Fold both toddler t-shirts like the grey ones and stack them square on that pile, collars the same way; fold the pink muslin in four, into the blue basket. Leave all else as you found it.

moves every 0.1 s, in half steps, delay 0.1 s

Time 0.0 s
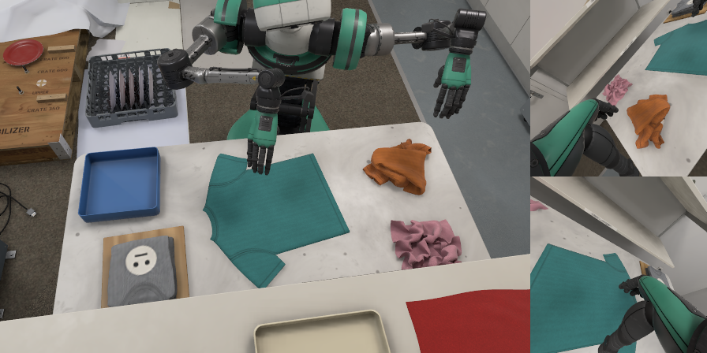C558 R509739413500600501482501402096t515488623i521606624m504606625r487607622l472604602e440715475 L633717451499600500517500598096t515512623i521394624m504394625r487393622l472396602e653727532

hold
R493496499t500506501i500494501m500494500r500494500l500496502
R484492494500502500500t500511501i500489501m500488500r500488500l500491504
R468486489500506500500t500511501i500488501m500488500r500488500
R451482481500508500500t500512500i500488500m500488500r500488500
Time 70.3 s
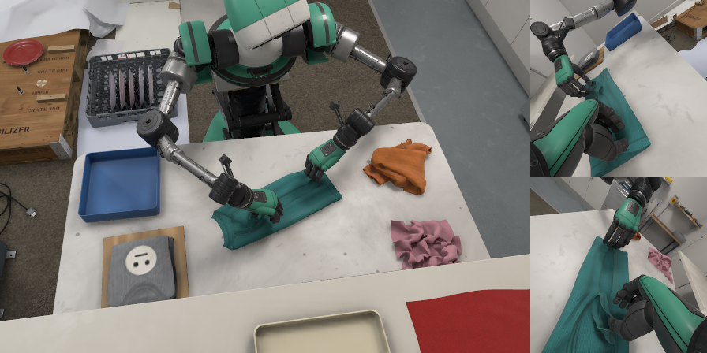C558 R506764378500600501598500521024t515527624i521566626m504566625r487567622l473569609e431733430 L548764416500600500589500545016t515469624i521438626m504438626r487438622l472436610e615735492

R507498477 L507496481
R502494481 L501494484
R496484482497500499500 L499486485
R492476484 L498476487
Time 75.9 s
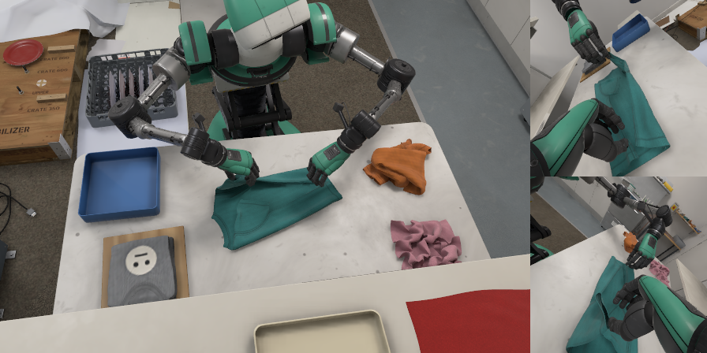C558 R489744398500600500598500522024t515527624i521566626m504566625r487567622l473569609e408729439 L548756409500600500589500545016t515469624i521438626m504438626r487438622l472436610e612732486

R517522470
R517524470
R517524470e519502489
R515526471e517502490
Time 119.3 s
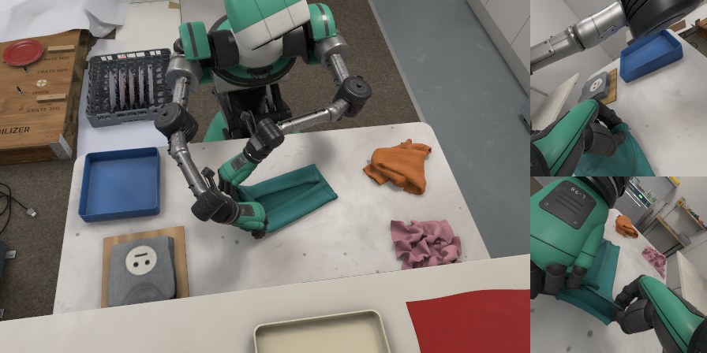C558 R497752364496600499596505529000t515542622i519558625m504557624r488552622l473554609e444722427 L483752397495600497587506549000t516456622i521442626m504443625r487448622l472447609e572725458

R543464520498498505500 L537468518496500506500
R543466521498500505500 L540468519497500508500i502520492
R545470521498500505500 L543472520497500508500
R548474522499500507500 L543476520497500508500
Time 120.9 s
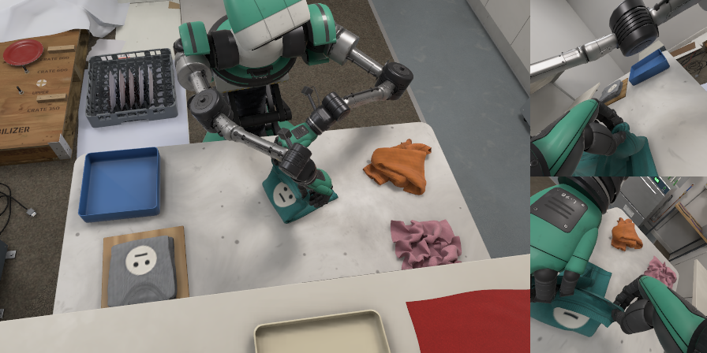C558 R536743383478597493593523530000t515542622i519557625m504557624r488552622l473554609e469713432 L518743414472595484582532547000t517456622i523442626m504444625r487450622l472448609e610733484

R529530515497498504500 L527528514498502505500
R526532512499500503500 L523530511
R522538509501500502500e510508502 L519534511499500503500
R519540507499500503500e504504500 L517534508
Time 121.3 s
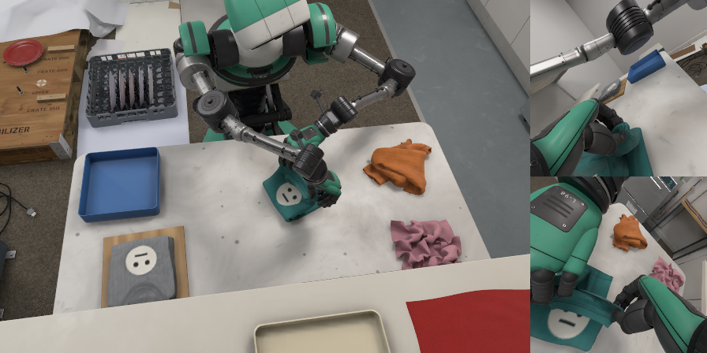C558 R542750386475597492592526530000t515542622i519557625m504557624r488552622l473554609e473715433 L524749417469594483582535546000t517455622i523442626m504444625r487450622l472448609e615736491

R512538506e499508498 L512534506499500503500
R506534504e496514497 L506532504
R503526501 L502524504
R501520502 L501518502
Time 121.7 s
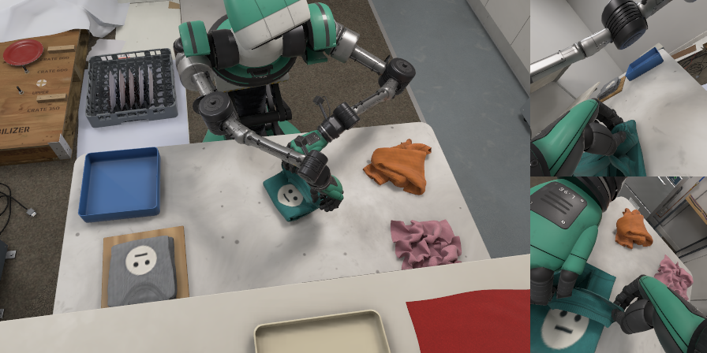C558 R545758387474596491591527530000t515542622i519557625m504557624r488552622l473554609e474717433 L526756418468593482581537546000t517455622i523442626m504444625r487450622l472448609e617739496

R500510500
R500502500 L501502502
hold
hold
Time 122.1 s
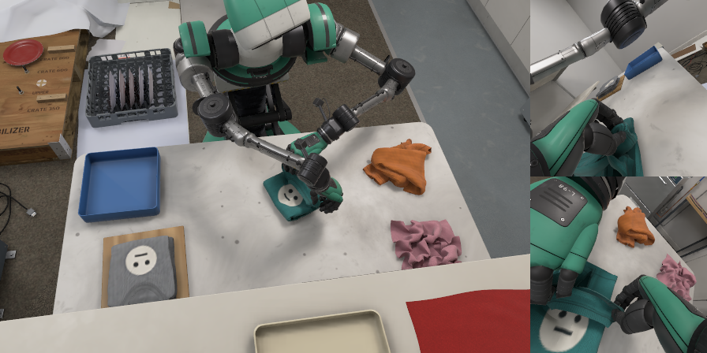C558 R545760387474596491591527530000t515542622i519557625m504557624r488552622l473554609e473718433 L526758418468593482581537546000t517455622i523442626m504444625r487450622l472448609e617740497

R500500500501500502500 L501502502498500501500
R501502502499500503500 L505504502497500504500
R504504505497500504500 L511506504494500507500
R506506504498500505500e509490505 L512508506495500509500
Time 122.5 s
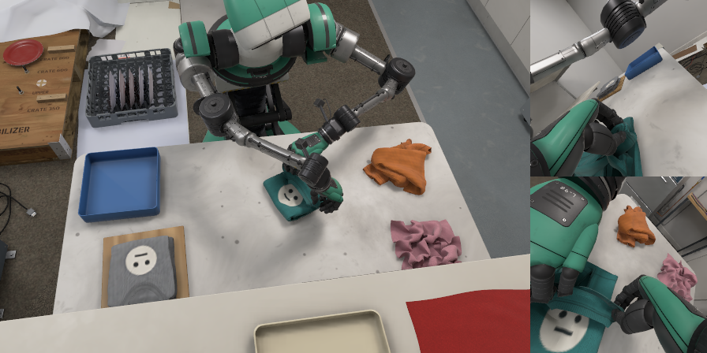C558 R545761387473596491591529530000t515542622i519557625m504557624r488552622l473554609e474718433 L527758418466592481580539545000t517455622i523442626m504444625r487450622l472448609e617741498

R506504504 L510508506497500508500
R503502501499500503500m501492497 L506506504496500506500t502475487
Rt502516493i501490496m500497499r499504500l499504500 L503502501t501484492i497513494m501503497r500496500l500495500
Rt500497499i501502499m500506500r499511500l499510501 Lt499504499i498499498m501494499r500486501l499489501
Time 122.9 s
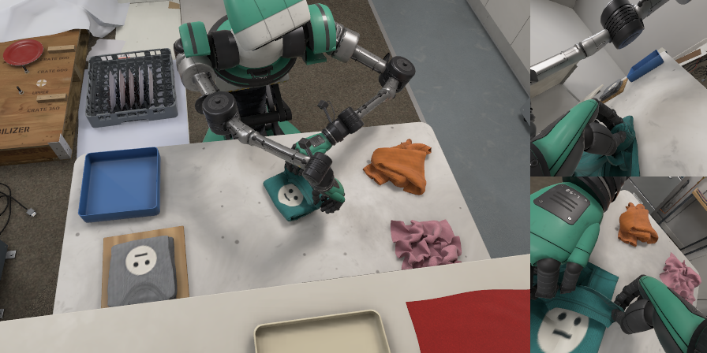C558 R546762387470595490590531530000t516542622i519557625m504557624r488552622l473554609e476717434 L529760419462590478578544544000t517455622i523442626m504444625r487450622l472448609e619743502

Rt499484502i501511501m500512501r500516500l500514500 Lt498518502i498489499m500488500r500483500l500481500
Rt499481502i500513501m500512501r501510500l500510500 Lt499522502i499489499m500488500r501488500l500485500
Rt499483502r501508500l501508499 Lt499520502i500489500m500491500r501492499
Rt500493501i500504500m500502500r500504500l500505500 Lt500508501i500496500m500496500l501496499
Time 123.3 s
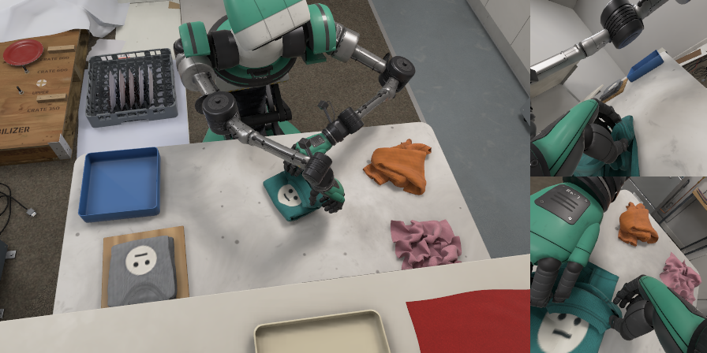C558 R546762387470595490590531530026t515527624i521568626m504569626r488566622l472568609e476717434 L529760419462590478578544544025t515472624i521433625m504432625r487434622l472430610e619743502

Rt500499500 Lt500501500m500499500
Ri500499500
hold
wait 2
R498492501501500497500 L500492500503502496500
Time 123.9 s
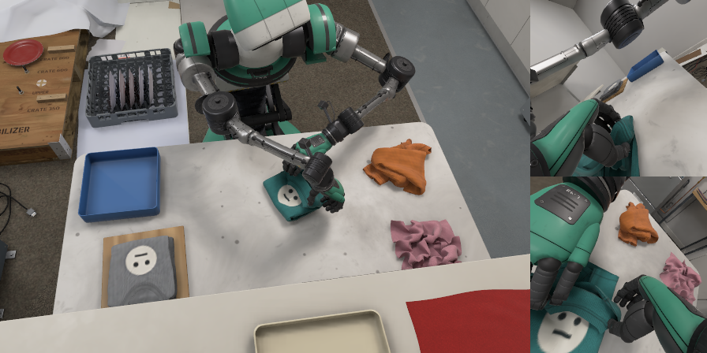C558 R546762387470595490590531530030t515524624i521569626m504569625r488570622l472572609e476717434 L529760419462590478578544544031t515476624i521430625m504430625r488431622l473428609e619743502

R498484501502500495500 L498486501505502491500
R496476500502500490500 L495478498507500486500
R496472500505500487500 L492472497509500482500
R490474498506500484500 L488474494512500479500
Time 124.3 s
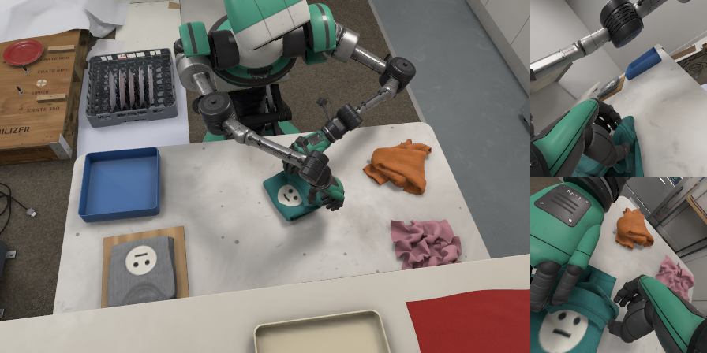C558 R545758387475597492592526530030t515524624i521569626m504569625r488570622l472572609e473716433 L528757419468593482581537545031t515476624i521430625m504430625r488431622l473428609e618741499

R485480496507500481500 L485482492513500476500e475464448
R472486491506500480500 L477486484514500473500t500497500r500504500l500505500
R463488487506500480500 L469486481514500473500t501493499i500503500m500501500
R457494485506500484500 L466492479511500477500t501491499m500502500
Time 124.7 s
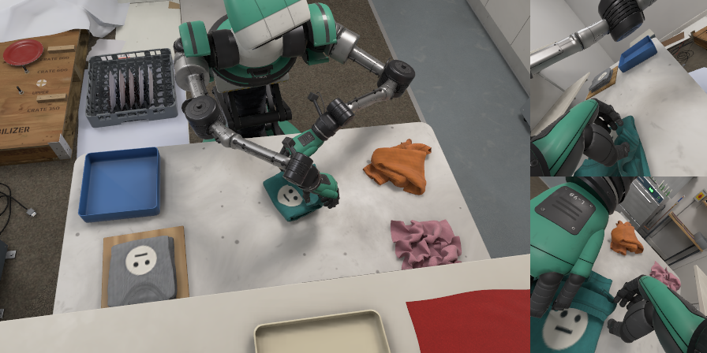C558 R542754386489599496594512531030t515524624i521569626m504569625r488570622l472572609e464718430 L525753416486599492586516548029t515475624i521430625m504430625r488432622l473430609e613734488

R458494487507500486500 L469494477508500480500t500502500i500500501m500500501r500497500l500497500
R466496489504500489500 L476496483506500484500t499505501
R476498491503500492500 L484498490506500488500i500498500m500499500
R488500497 L491498495
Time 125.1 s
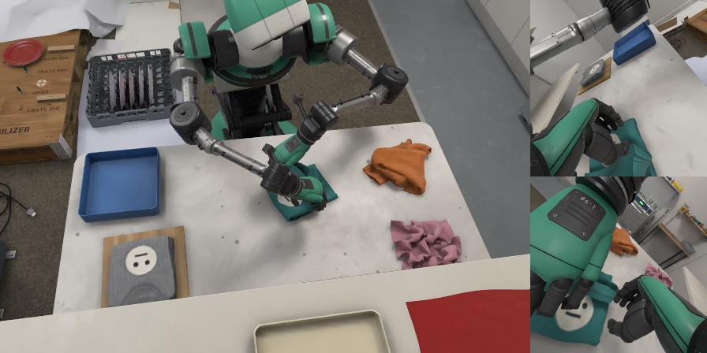C558 R534753383499600499595501531030t515524624i521569626m504569625r488570622l472572609e454721428 L519753412499600499587501548028t515474624i521431626m504431626r488431622l472429609e604729476

hold
hold
hold
hold
R500498500
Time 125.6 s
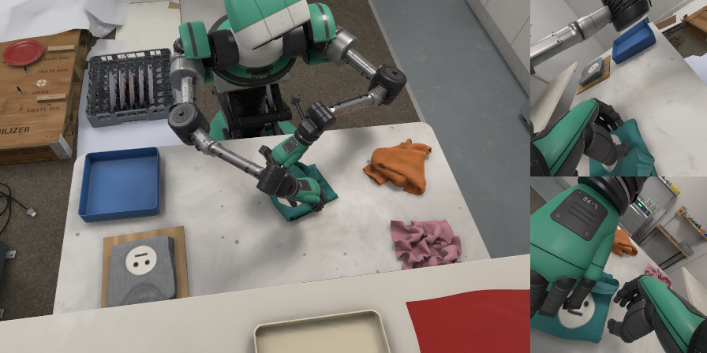C558 R533753383500600500595500531030t515524624i521569626m504569625r488570622l472572609e453722428 L519752412500600500587500549030t515475624i521430625m504430625r488430622l472429609e602728474

hold
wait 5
Rt500498500i500503500m500503500r500503500l500503500 L498498501500496500500t500503500i500498500m500498500r500497500l500497500
R498500501t500494500i500506500m500506500r500506500l500506500 L497498499500490500500t500507500i500494500m500494500r500494500l500494500
R496500500500498500500 L496500500500482500500
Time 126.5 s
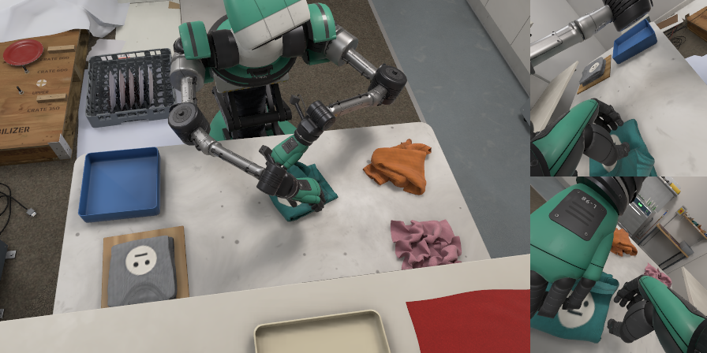C558 R533753383500600500595500531032t515523624i521570626m504571625r487571622l472573609e453722428 L519752412500600500586500550032t515476624i521430625m504430625r488429622l472427609e602728474

R495498498 L492500502500474500500
R495498498500498500500 L489498501498468501500
R492498497 L491498500498466501500
R492500497500498500500 L491500500500466500500e499482498
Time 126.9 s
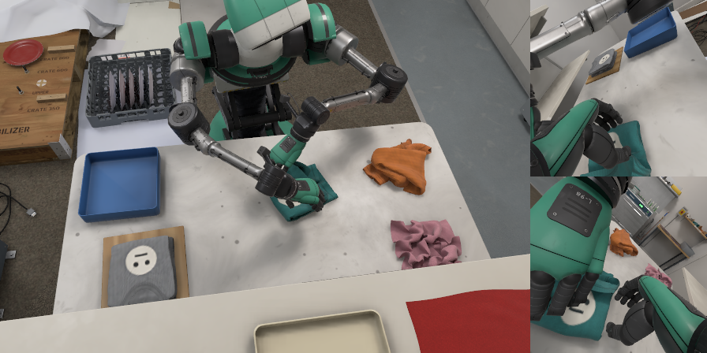C558 R532753382500600500594500533042t515519624i521575626m504575625r487576622l472578609e453722428 L517752412500600500574500567042t515482624i521425625m504425625r488425622l472423609e602727474

R493500499 L489500501500464500500
R495500498500498500500 L491498500500464500500
R493500499 L492498502500464500500
R494500501498496501500 L494500501500464500500
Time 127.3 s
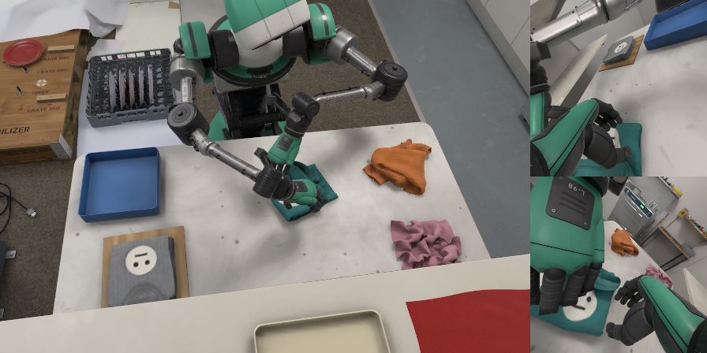C558 R531753382500600501594500534042t515518624i521575626m504575625r487576622l472578609e452722428 L515752411500600500554500584042t515482624i521425625m504425625r488425622l472423609e601724473

R493502499 L491500500499464498500
R493502499500498500500 L493500499499464498500
R493502499 L494500501500464500500
R494500501500498500500 L494500501500466500500
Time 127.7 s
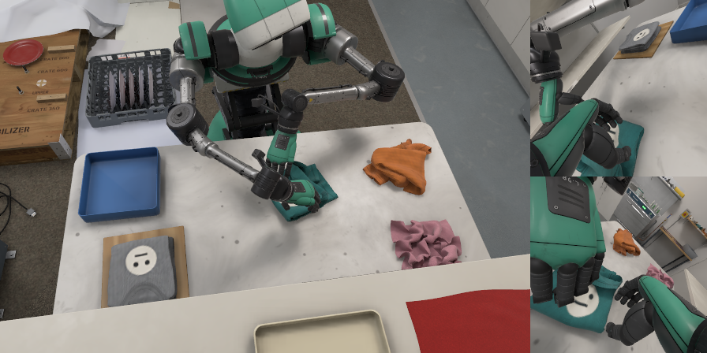C558 R529754381500600500593500536042t515518624i521575626m504575625r487576622l472578609e452722428 L514753411500600500529500596042t515482624i521425625m504425625r488425622l472423609e598721471

R494500501 L496500500500466500500e478484486
R496502500500498500500 L496500500500464500500
R495502498500498500500 L496500500500464500500
R494504501500496500500 L496500500499466498500
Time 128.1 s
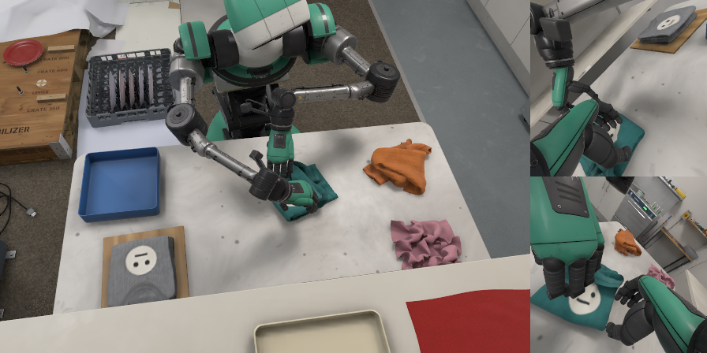C558 R528754381500600500593500537042t515518624i521575626m504575625r487576622l472578609e451723428 L513753411499600500502500600042t515482624i521425625m504425625r488425622l472423609e593719468

R494504501 L497502499499468498500
R494508501500498500500 L498508496500470500500
R492516502500498500500 L499516494500474500500
R493522503500498500500e485508501 L499524489500476500500
